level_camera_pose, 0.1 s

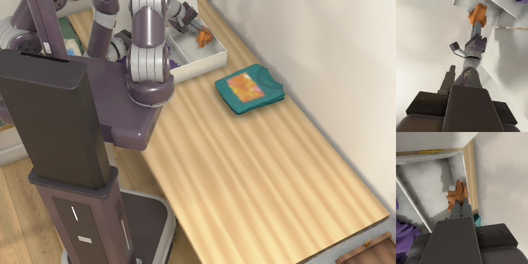R -2 1197 1474, 57 77 28, 69 -63 36, 7. L -160 1079 1314, 77 0 63, -63 17 76, 32. Base. Camera 1313, 0 78 63, 100 0 0
R499799619557577528569437536007 L460770579577500563437517576032 B500500500

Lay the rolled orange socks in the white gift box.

R499802618560574530565432534004
